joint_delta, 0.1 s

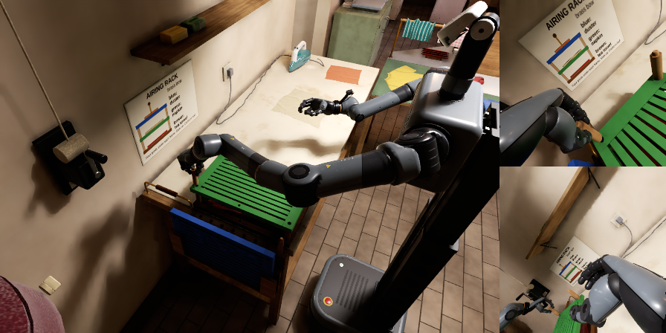R joints -10 71 -30 120 51 23 89, 504 -208 1113, 26 97 0, 97 -26 0, 40, tips 17 18 123, 26 75 124, 6 75 125, -13 40 66. L joints 61 52 -67 68 67 -42 24, 759 285 1050, 2 -2 -100, -99 17 -2, 10, tips 16 -33 123, 25 -59 125, 6 -59 124, -14 -42 56. Torso joints 812. Base. Camera 169 935 1885, 35 -64 -69, -88 -48 0

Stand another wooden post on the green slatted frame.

R500500500500500500500499t500500500i500500500m500500500r500500500 L498500500502497502502490t504473489i499517493m500513494r500500500 B500500500
